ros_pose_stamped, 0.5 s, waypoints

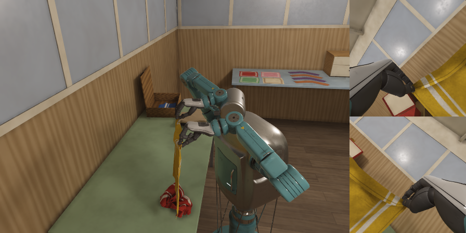R 373 -91 494, 58 -20 -79, 75 -25 62, 0, tips 15 46 122, 21 56 126, 2 51 124. L 452 148 501, 58 -20 -79, -75 26 -61, 0, tips 15 -39 125, 17 -52 126, 6 -45 63. Base. Camera 766 978 1040, -30 -85 -43, -94 34 -3
right_pose: {position: {x: 0.3728, y: -0.0908, z: 0.4938}, orientation: {x: 0.767, y: 0.552, z: 0.189, w: 0.267}}
right_gripper: {position: 0.0000}
right_thumb: {thumb_x: 0.0149, thumb_y: 0.0465, thumb_z: 0.1215}
right_index: {index_x: 0.0214, index_y: 0.0557, index_z: 0.1256}
right_middle: {middle_x: 0.0025, middle_y: 0.0510, middle_z: 0.1237}
left_pose: {position: {x: 0.4518, y: 0.1476, z: 0.5006}, orientation: {x: -0.548, y: 0.771, z: -0.263, w: 0.189}}
left_gripper: {position: 0.0000}
left_thumb: {thumb_x: 0.0152, thumb_y: -0.0387, thumb_z: 0.1247}
left_index: {index_x: 0.0166, index_y: -0.0523, index_z: 0.1259}
left_middle: {middle_x: 0.0064, middle_y: -0.0449, middle_z: 0.0630}
base: {forward: 0.0000, left: 0.0000, turn_left: 0.000}

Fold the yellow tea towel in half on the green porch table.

right_pose: {position: {x: 0.3716, y: -0.0918, z: 0.4942}, orientation: {x: 0.767, y: 0.552, z: 0.190, w: 0.267}}
right_thumb: {thumb_x: 0.0202, thumb_y: 0.0746, thumb_z: 0.1051}
right_index: {index_x: 0.0193, index_y: 0.0308, index_z: 0.1130}
right_middle: {middle_x: 0.0044, middle_y: 0.0415, middle_z: 0.1182}
left_pose: {position: {x: 0.4506, y: 0.1467, z: 0.5011}, orientation: {x: -0.547, y: 0.771, z: -0.263, w: 0.190}}
left_gripper: {position: 0.0004}
left_thumb: {thumb_x: 0.0202, thumb_y: -0.0773, thumb_z: 0.1031}
left_index: {index_x: 0.0246, index_y: -0.0132, index_z: 0.1011}
left_middle: {middle_x: 0.0064, middle_y: -0.0450, middle_z: 0.0630}
base: {forward: -0.0659, left: -0.0974, turn_left: -0.063}
